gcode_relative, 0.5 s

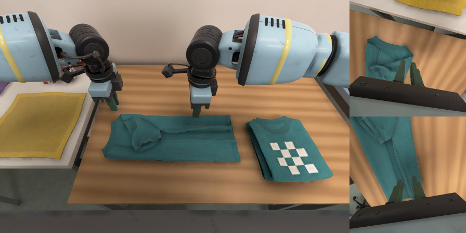R 508 -65 100, -1 0 -100, 100 -1 -1, 26. L 538 196 90, -1 1 -100, 100 0 -1, 15. Base. Head 0 54. Camera 182 0 514, 59 0 -81, 0 -100 0

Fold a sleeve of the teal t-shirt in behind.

T1 G91 G1 X8.1 Y33.5 Z-60.3 A0.3 B0.2 C0.0 S25.6
T2 G91 G1 X3.5 Y-8.0 Z-55.4
